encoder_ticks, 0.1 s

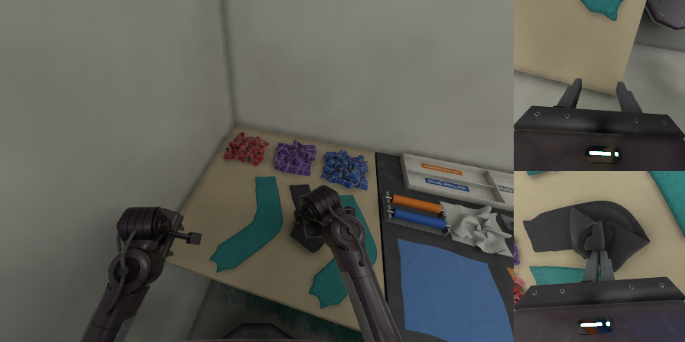R joints -5 4 -11 115 -20 -96 -61, 447 -149 855, 26 -3 -97, -96 -6 -26, 3. L joints -19 15 -10 134 19 -98 72, 379 230 891, 27 6 -96, -93 27 -24, 58. Torso joints 757. Base. Head 0 49. Camera 132 1 1466, 66 0 -75, 0 -100 0
1991,2095,1917,3362,1824,960,1349,3,1831,2218,1932,3567,2267,932,2871,58,757,0,0,2048,2049,2601

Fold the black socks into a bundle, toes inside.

1971,2110,1903,3374,1826,971,1366,0,1831,2218,1931,3568,2267,932,2871,58,757,0,0,2048,2048,2601
